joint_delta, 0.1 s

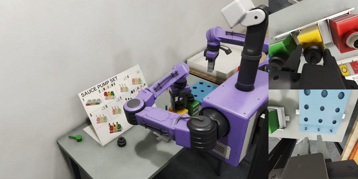R joints 136 86 61 124 -32 -128 70, 385 -350 221, 0 0 -100, 26 -97 0, 20. L joints 83 13 98 105 -54 -121 -79, 383 -48 130, 0 1 -100, 51 86 1, 55. Torso joints 718. Base. Camera -245 817 925, 63 -56 -54, -69 -72 -7

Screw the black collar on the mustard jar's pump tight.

R501499501499503498502500 L555508454502504575770500 T499 B500500500
